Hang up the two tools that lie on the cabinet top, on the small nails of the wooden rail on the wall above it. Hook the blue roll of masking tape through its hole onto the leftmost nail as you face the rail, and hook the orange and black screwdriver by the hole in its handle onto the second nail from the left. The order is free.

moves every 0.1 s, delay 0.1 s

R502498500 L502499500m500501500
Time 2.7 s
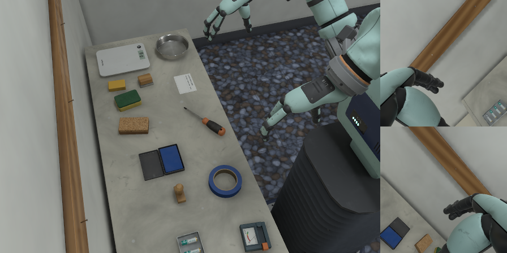C554 R522626411500600500404500472081t513490603i518589604m503590605e573610481 L542616335500600500596500528081t513510603i518411604m503411605e608603289

L501507503t500494501i500506501m500506500
L501520507500501500500t500489501i500511501m500512500
R501499499 L500535512500504500500t500489501i500512501m500512500
L499548517500507500500t500488500i500511500m500512500
L499554520500508500500t500489500i500511500m500512500
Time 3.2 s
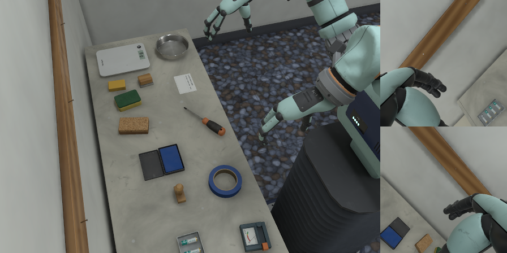C554 R522626411500600500404500472081t513490603i518589604m503590605e573610481 L542628339500600499597500524065t513500605i518423606m503422605e606606287

L499555521501508500500t500497500i500501500m500501500
L500555522501508500500t500490500i500506500m500504500
L500555522500508500500t500496500i500503500m500503500e476526498
L500556521500508500500t500494500m500504500
L499556521501507500500t501487498i500509499m500507499
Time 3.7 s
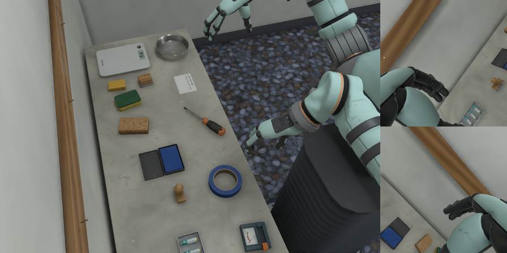C554 R522626411500600500404500472081t513490603i518589604m503590605e573610481 L541663352500600499600500507044t513488605i518432606m503431605e592621285

L499555521501508500500t500501500i500501500m500501500
L500555521501508500500i500499500
L500555520501508500500
L499556520500508501500
L499556519500508501500t500501500e479546511
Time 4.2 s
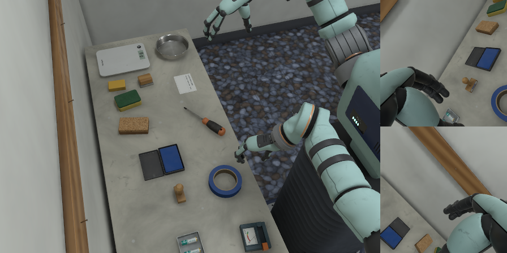C554 R522626411500600500404500472081t513490603i518589604m503590605e573610481 L540695364500600499600500492043t513489605i518433605m503433605e579639290

L499556519501508500500
L499556518500507500500
L499557517500507501500
L499553514501506501500
L499546510500504501500
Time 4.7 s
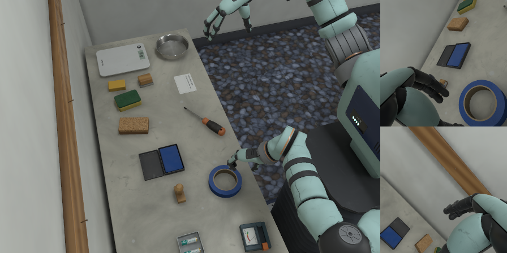C554 R522626411500600500404500472081t513490603i518589604m503590605e573610481 L539727375501600500598499478044t513489605i518433605m503432605e572665297

L500536506500502501500
L500526503
L500515500
L501505499
hold
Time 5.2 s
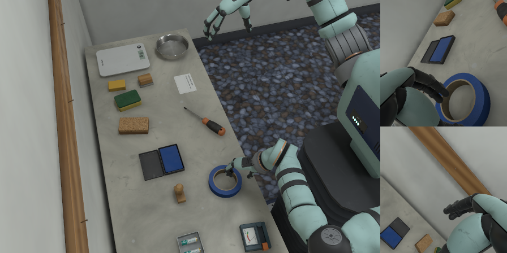C554 R522626411500600500404500472081t513490603i518589604m503590605e573610481 L539740377500600500597500476044t513489605i518433605m503432605e572675300

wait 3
L501498499
L501497499
hold
hold
L502500499t500499500i500501500m500501500
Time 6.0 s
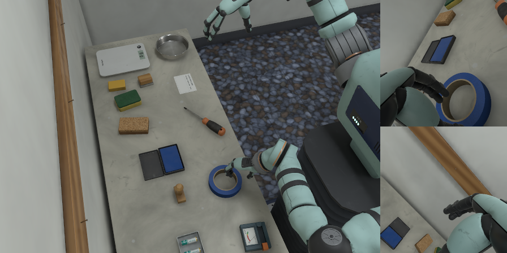C554 R522626411500600500404500472081t513490603i518589604m503590605e573610481 L539739377500600500597500477044t513489605i518433605m503432605e572675300

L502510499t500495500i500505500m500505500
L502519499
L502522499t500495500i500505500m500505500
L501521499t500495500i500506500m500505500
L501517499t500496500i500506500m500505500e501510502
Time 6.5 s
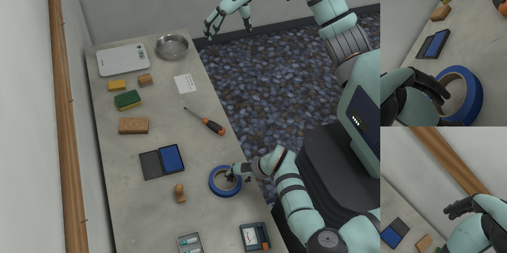C554 R522626411500600500404500472081t513490603i518589604m503590605e573610481 L539749377500600500597500477032t513483605i518439606m504439605e573682301

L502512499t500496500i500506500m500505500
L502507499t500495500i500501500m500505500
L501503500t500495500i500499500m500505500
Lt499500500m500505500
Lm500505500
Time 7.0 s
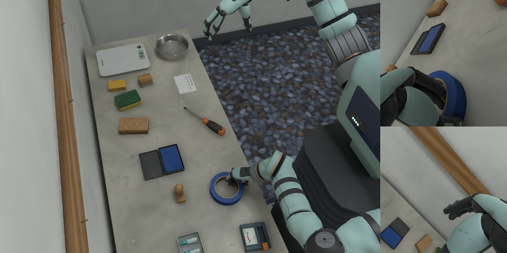C554 R522626411500600500404500472081t513490603i518589604m503590605e573610481 L539753376500600500597500477023t513479605i517441606m504446605e573684301

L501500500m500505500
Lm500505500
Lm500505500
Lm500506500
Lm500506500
